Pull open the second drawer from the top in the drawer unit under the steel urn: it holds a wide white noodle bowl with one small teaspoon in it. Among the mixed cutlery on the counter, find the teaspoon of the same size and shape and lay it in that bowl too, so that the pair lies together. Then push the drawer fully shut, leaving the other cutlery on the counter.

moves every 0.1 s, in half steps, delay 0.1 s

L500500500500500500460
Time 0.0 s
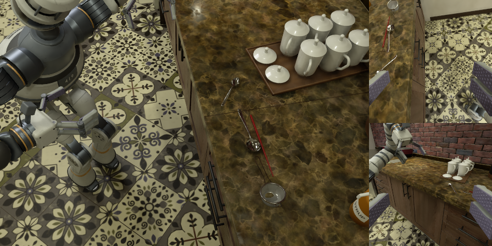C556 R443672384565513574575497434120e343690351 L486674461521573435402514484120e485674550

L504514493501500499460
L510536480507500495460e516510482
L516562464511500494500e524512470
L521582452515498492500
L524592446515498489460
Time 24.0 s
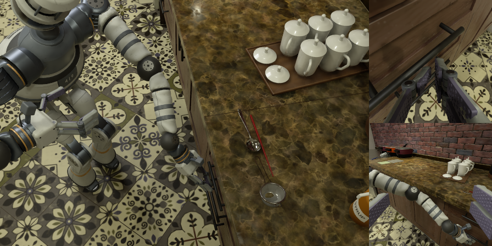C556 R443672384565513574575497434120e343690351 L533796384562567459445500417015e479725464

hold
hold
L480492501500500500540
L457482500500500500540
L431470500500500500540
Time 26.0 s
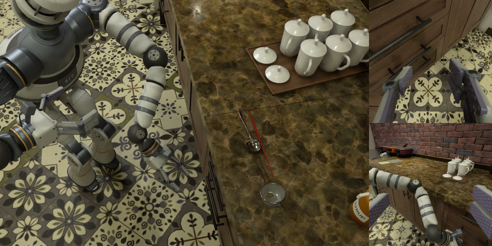C556 R443672384565513574575497434120e343690351 L506784384562567459445500417060e485716467

hold
hold
hold
hold
hold
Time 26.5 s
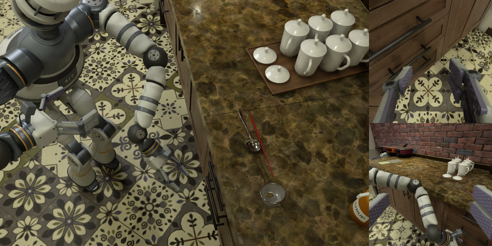C556 R443672384565513574575497434120e343690351 L506784384562567459445500417060e485716467

done
